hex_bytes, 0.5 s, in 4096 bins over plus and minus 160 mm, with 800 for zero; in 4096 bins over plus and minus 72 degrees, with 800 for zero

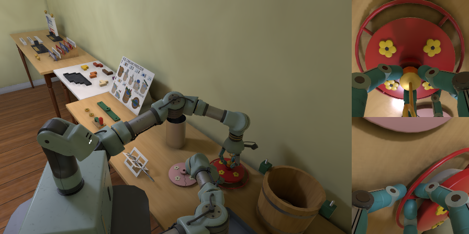R 201 848 733, 43 82 37, 62 -57 54, 14, tips 0 -14 147, 13 7 147, -13 8 146. L 275 786 794, 0 100 0, 34 0 -94, 24, tips 0 20 146, 17 -10 146, -18 -11 147. Base. Camera 869, 1 56 83, 100 -2 0

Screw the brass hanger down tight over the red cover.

800800800800800800E5D8008008008008008008008008008028058047FB801E12EFC800800800800800800800800800800800800
